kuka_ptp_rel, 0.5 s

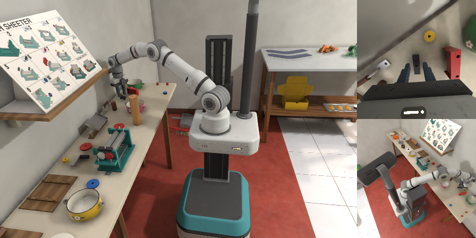R joints 115 55 58 0 68 1, -231 -639 40, 1 1 -100, -90 44 -1, 34. Torso joints 399. Base. Camera 1151 75 713, -84 -20 -51, -20 98 -6

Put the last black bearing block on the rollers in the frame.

PTP_REL {A1 0.00, A2 0.51, A3 0.37, A4 0.00, A5 -0.88, A6 -0.01}
